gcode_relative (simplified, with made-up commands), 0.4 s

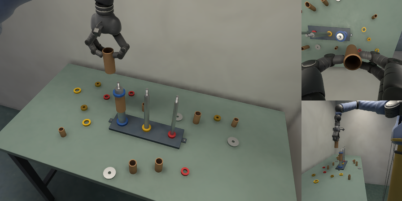R 324 -749 356, 4 1 -100, 87 49 5, 34, tips 0 -29 158, 15 28 160, -15 28 160. Base. Camera -330 -358 859, 51 -49 -71, -68 -74 2

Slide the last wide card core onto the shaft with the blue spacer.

G91 G1 X-58.5 Y11.7 Z9.0 A0.0 B0.0 C0.0 S19.8
